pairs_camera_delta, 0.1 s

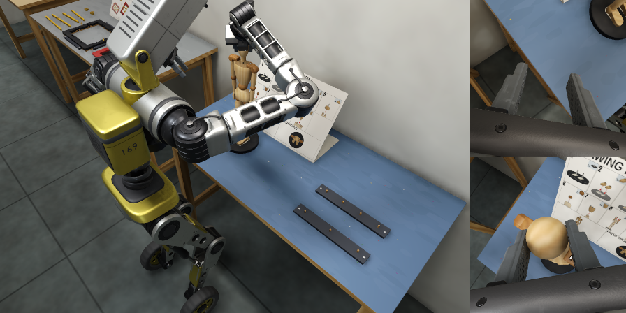R 30 -375 1126, 4 9 100, 100 0 -4, 40. L -221 -369 1410, 59 59 55, -7 72 -69, 45. Base. Camera 979, -1 -70 -72

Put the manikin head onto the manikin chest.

R: position x=+0 y=+4 z=+4 grip=-10 | base forward=+0 left=+0 turn_left=+0.0
